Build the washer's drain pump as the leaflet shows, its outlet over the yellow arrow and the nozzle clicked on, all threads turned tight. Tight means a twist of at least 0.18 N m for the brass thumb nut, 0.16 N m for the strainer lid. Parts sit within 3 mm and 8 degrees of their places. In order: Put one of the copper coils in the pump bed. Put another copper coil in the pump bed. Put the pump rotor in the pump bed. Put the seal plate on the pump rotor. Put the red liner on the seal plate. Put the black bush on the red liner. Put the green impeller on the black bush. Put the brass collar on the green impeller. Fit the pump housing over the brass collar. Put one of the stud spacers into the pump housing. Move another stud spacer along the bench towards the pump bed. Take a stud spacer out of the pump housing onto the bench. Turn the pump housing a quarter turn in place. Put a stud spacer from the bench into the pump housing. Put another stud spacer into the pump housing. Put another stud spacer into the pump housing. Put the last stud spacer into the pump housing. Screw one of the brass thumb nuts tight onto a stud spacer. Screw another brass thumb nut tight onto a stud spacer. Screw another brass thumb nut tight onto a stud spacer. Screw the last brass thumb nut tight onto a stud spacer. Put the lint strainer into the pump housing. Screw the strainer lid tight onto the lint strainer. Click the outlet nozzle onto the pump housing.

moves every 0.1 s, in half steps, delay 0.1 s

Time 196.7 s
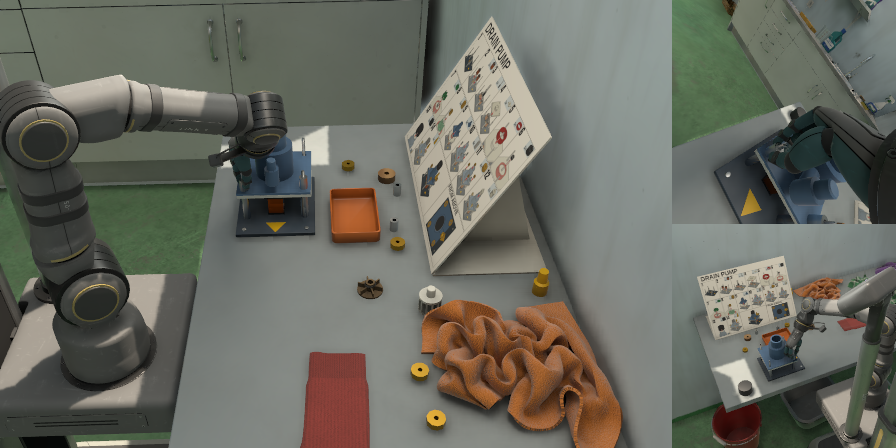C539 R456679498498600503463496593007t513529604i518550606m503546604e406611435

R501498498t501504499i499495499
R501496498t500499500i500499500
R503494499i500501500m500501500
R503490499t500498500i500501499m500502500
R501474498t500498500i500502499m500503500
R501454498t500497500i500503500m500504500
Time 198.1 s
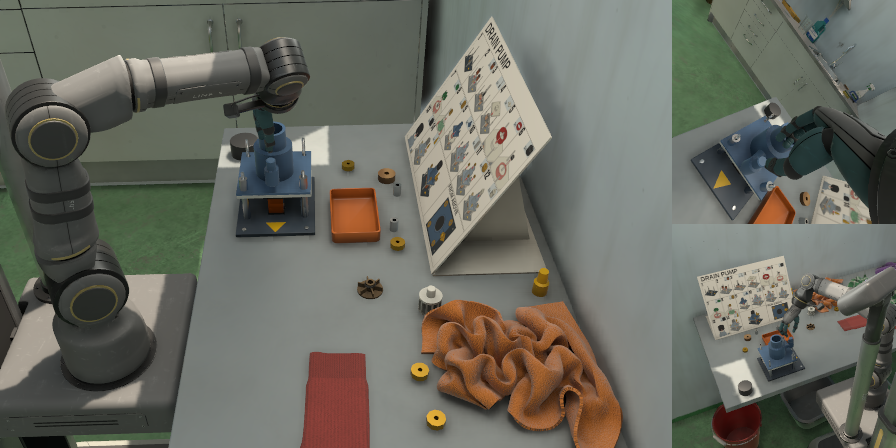C539 R470658497499600503476497597027t513520604i518559606m503559605e409612436

R625548483498540499500
R624550485498538499500
R624550485498538499500
R624550485499538497500
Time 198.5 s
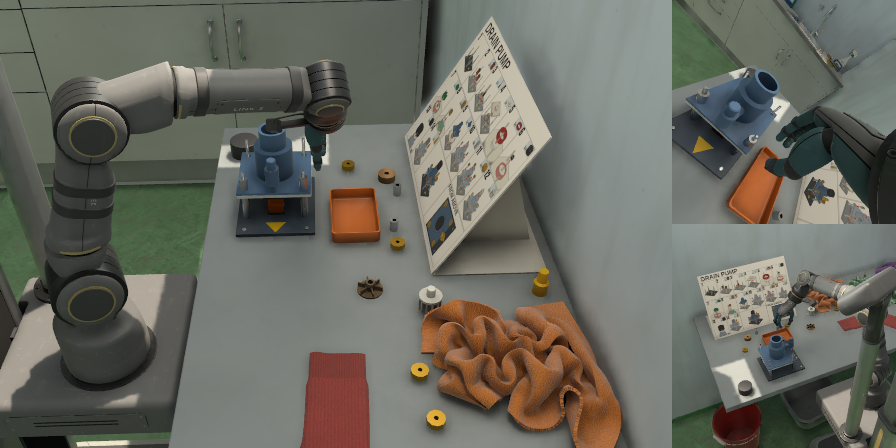C539 R491665494499600502498498600027t513519604i518559606m503560605e420613441

R624552485499538497500
R620554485499536497500e574538530
R608560487498534499500
R588564490498530499500
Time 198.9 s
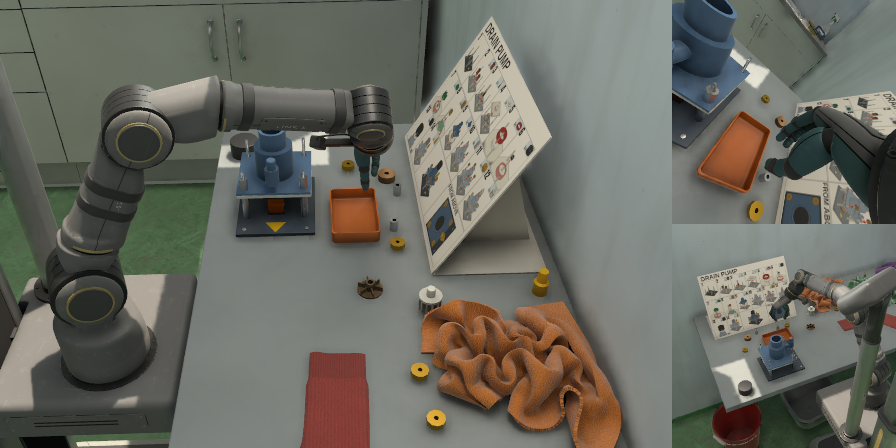C539 R512674492499600501520499598028t513519604i518559606m503560605e433618445

R561562492
R536552495499510497500
R516538498501504498500
R505526498
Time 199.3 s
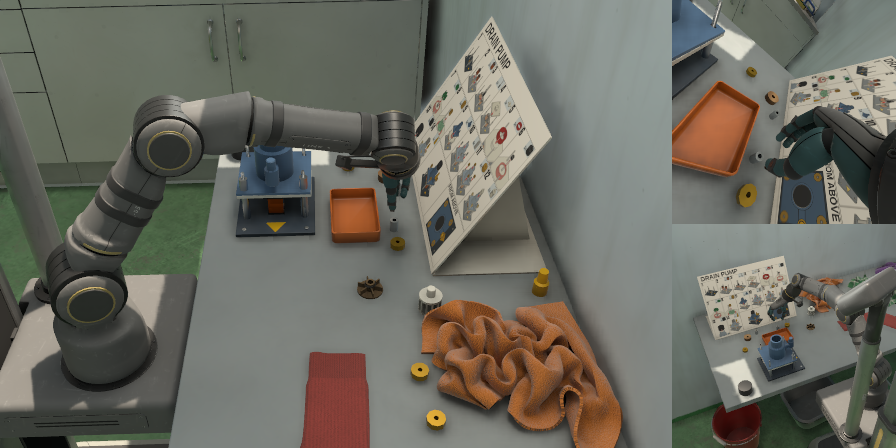C539 R522684491499600500530500595028t513519604i518559606m503560605e442624448

R501514498
R501508498
hold
hold
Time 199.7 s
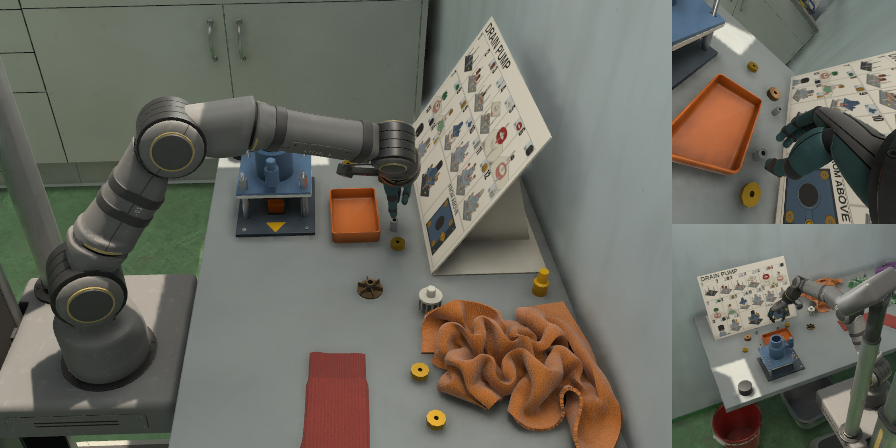C539 R522687491500600500531500595028t513519604i518559606m503560605e442625448

hold
R497514501
R497528501
R497538503
R497538501t500503500i500496500m500497500
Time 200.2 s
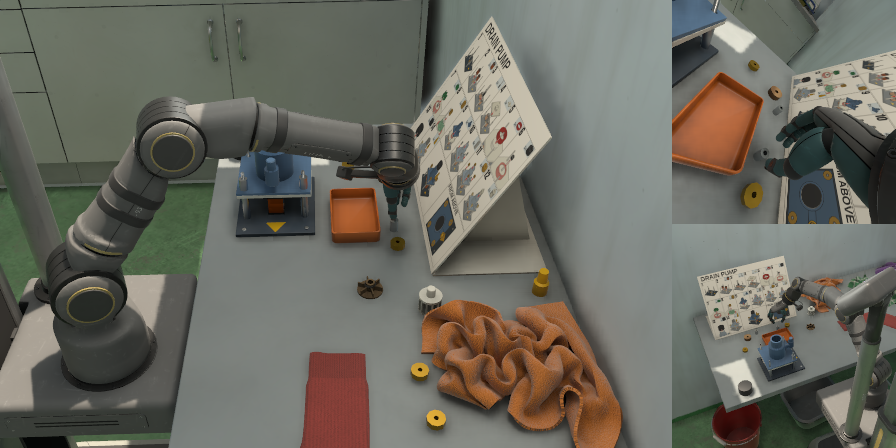C539 R522689491500600500531500595028t513519604i518559606m503560605e443625448

R500534500t500508500i500494500m500492500
R501528498t500510500i500494500m500490500
R501518498t500504500i500494500m500495500
Rt500504500i500494500m500496500
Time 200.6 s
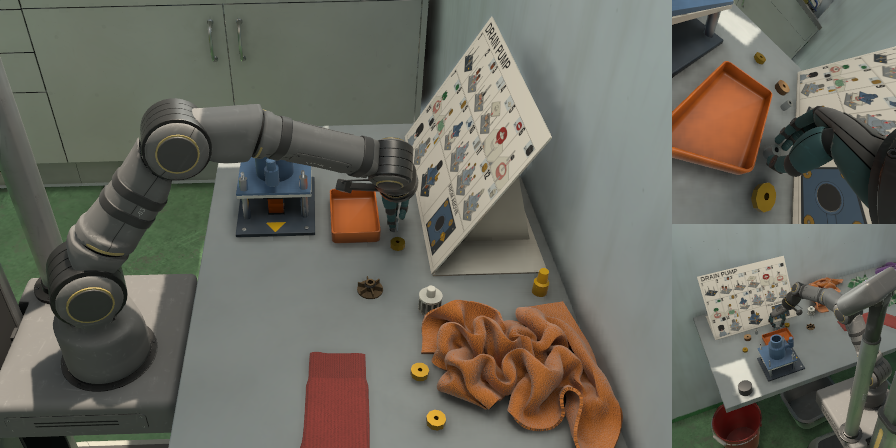C539 R522695491500600500531500595015t513526604i518554606m503553605e444626448

Rt500501500i500497499m500499500
Rt500505498i500496498m500498499
Rt500504499i500498499
Rt500505499i500497500m500498500
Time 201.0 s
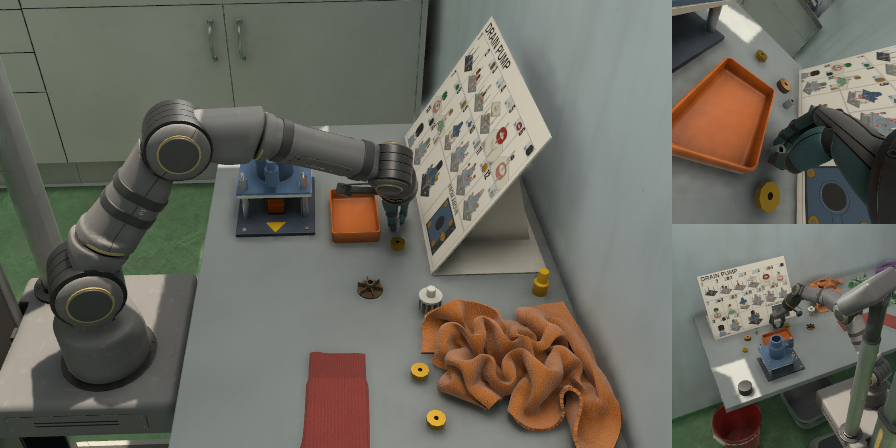C539 R522696491500600500531500595009t513528604i518550605m503550605e444626448

Rt501505499i499497499m500498500
Rt501506498i499495498
Rt501506498m500497499
hold
